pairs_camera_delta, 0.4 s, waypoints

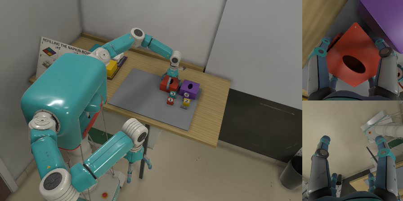R -76 255 999, -10 71 70, 12 -69 71, 126, tips 0 -73 124, 73 0 123, 0 73 123, -72 0 123. L 141 -133 1787, -10 71 70, 92 34 -21, 116, tips 0 67 123, 68 0 123, 0 -63 123, -71 0 123. Base. Camera 2023, 9 -71 -70

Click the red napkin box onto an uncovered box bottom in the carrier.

R: position x=+0 y=+0 z=+0 grip=-1 thumb thumb_x=+0 thumb_y=+0 thumb_z=+0 index index_x=+0 index_y=+0 index_z=+0 middle middle_x=+0 middle_y=-1 middle_z=+0 ring ring_x=+0 ring_y=+0 ring_z=+0 | L: position x=+0 y=-9 z=-8 rotation rx=+0.1 ry=+0.0 rz=+0.0 grip=-17 thumb thumb_x=+0 thumb_y=-16 thumb_z=+3 index index_x=-26 index_y=+0 index_z=+3 middle middle_x=+0 middle_y=+24 middle_z=+2 ring ring_x=+24 ring_y=+0 ring_z=+6 | base forward=+0 left=+0 turn_left=+0.0
